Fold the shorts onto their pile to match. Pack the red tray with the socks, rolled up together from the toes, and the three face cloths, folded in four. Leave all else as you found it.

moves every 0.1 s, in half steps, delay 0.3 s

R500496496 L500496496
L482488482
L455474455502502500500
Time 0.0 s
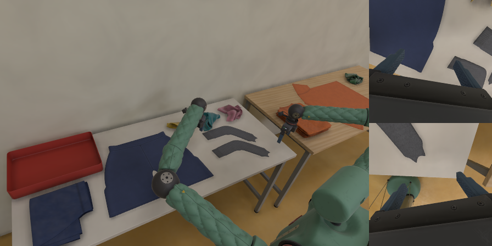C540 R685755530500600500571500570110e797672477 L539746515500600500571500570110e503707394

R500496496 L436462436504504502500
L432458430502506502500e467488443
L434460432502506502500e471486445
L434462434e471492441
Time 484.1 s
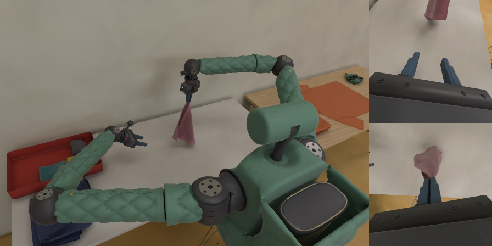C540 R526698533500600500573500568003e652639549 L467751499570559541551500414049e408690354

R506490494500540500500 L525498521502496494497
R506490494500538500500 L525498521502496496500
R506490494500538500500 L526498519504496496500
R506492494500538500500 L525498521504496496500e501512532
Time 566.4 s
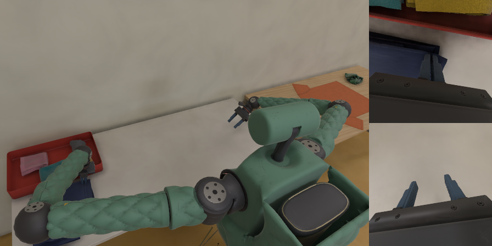C540 R608766570435567464452500587060e740685520 L389784447487599494590514541004e410679334

hold
L498500496
L498498496
L498486496
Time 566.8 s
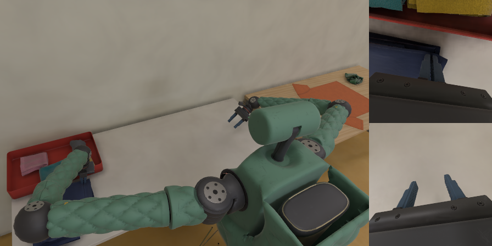C540 R608766570435567464452500587060e740685520 L389784447487599494590514541004e410678334

L498470498
L500460498
L502456498500500500505
L506454496500500504500
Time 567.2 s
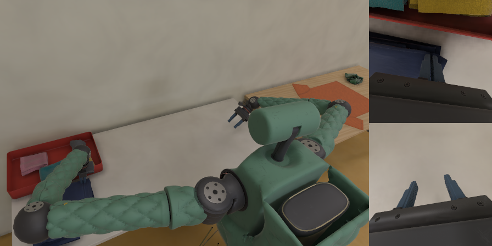C540 R608766570435567464452500587060e740685520 L388782446487599494590514541004e410678334

L510452494498500506519
L516454490496500508500
L524452491496500508521
L532450487496500508500
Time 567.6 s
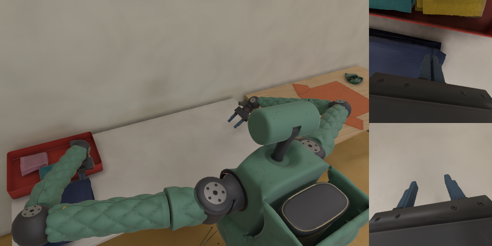C540 R608766570435567464452500587060e740685520 L389774446486599494590516541014e411677331

L536448483496500508527e502490494
L543448479496500508500e502488492
L545450479498500506500
L530466487498500504500
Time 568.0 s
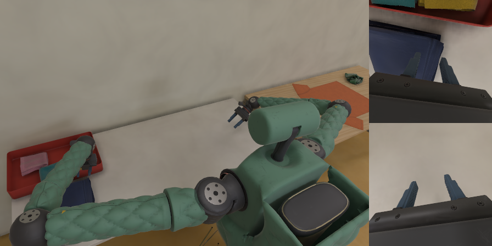C540 R608766570435567464452500587060e740685520 L394764444480598491589522540054e412676327

hold
hold
L500500498
hold
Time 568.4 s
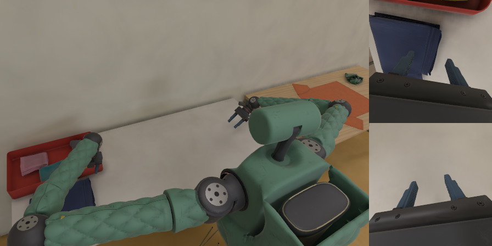C540 R608766570435567464452500587060e740684520 L401756441476597490588526540070e413675322

hold
hold
hold
L502498498
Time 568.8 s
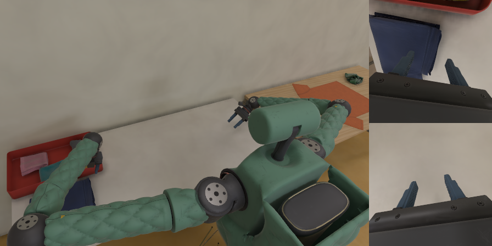C540 R608766570435567464452500587060e740684520 L401756441476597489588526540070e413675323

hold
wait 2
R516478486502500496505 L509474474502498500504
R531460477504500494511 L517450452504498500509
R541448469506500492500 L522436441506498500500
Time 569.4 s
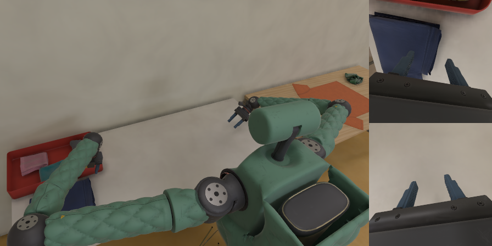C540 R608766570435567464452500587060e740684520 L401756441476597489588526540070e413675323

R541450467506500492506 L524434441506498500509
R537452473504498492500 L521438445504498500500
R535456475502498490505 L519442448504496500505
R535454475504500490500 L519442448504496502500e527524449
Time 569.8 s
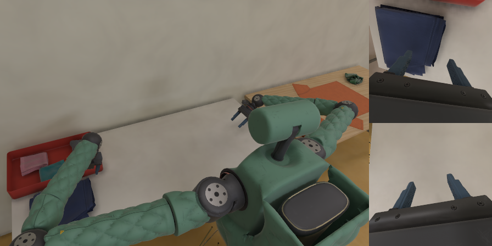C540 R614759565438571466452500588077e746682514 L404747432476597492588525541083e416677312

R537454473504500492506 L519442444504498502504e529530447
R539452471504500492500 L521440443504498500500e527528455
R537450471504500492505 L521438443504498500505e527524459
R537452471504500492500 L521440445504496500500e527528459
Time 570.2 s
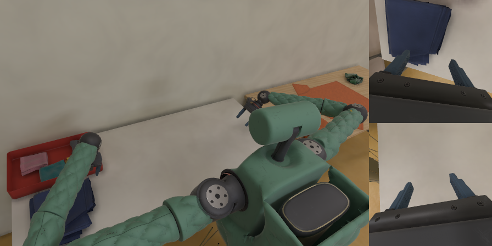C540 R621750560443576468452500588088e753681506 L408735421475597495586524544092e423682298

R537456473504498492506 L519440446506496500504e527528465
R537454473504498492500 L519440446
R537454473504500490506 L521444445504498500505
R537452473504500490500 L521440447504498502500
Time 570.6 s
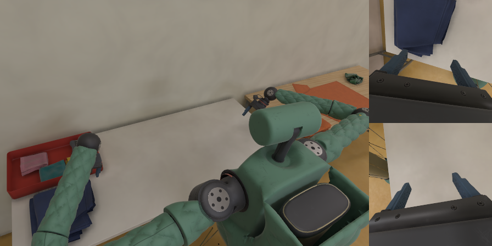C540 R629740554447580471452500588099e759680498 L412722409475597498585523547101e430689287

R537454473504500492505 L521440445504496500504
R537454471504500492500 L519440444504496500500e527502467
R533456475504498492500 L517444448504498500500e527490467
R520470483 L513464466e517488476
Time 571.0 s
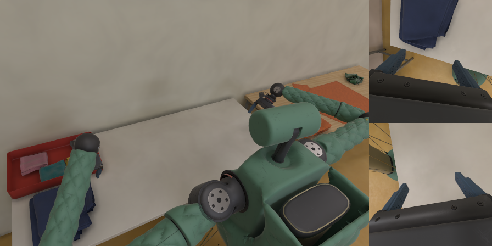C540 R637731548453584474452500588110e765681490 L417710398475597501585522549110e437695278

R508490492500500498500
hold
hold
hold
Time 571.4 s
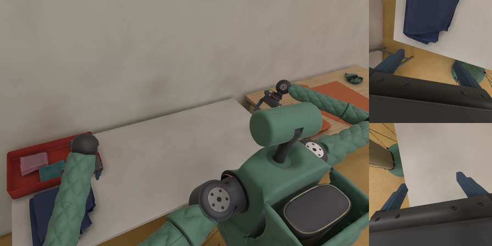C540 R642724544456587476451500587110e768681484 L420701389475597504584520550110e442696271

hold
R504496496
R504496496
hold
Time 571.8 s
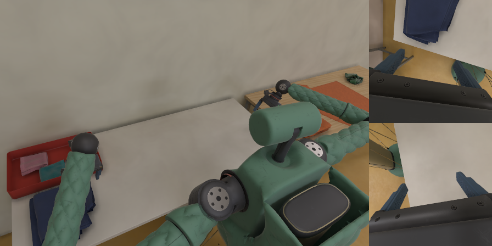C540 R642724544457587476451500587110e768681484 L419701390475597503584520550110e442695271

hold
hold
hold
R502496496
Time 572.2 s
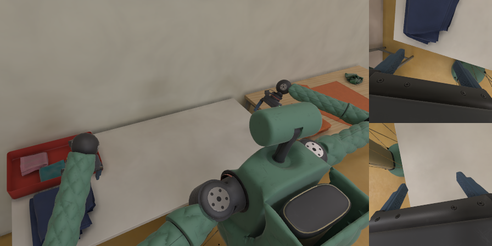C540 R642724544457587476451500587110e768682483 L420701389475597503584520550110e442695271

hold
hold
hold
hold
hold
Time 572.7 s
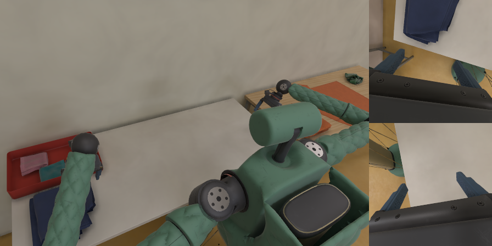C540 R643724544457587476451500587110e768682483 L420701389475597503584520550110e442695271

hold
hold
hold
hold
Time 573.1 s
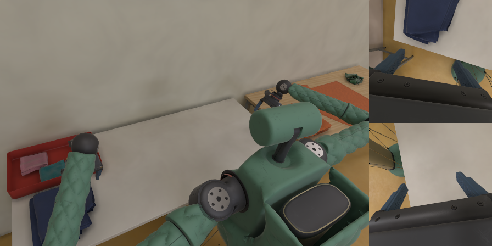C540 R643724544457587476451500587110e768682483 L420701389475597503584520550110e442695271

hold
hold
hold
hold
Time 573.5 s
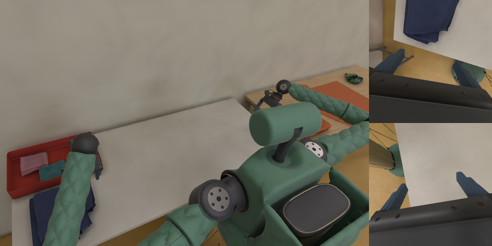C540 R643724544457587476451500587110e768682483 L420701389475597503584520550110e442695271

done
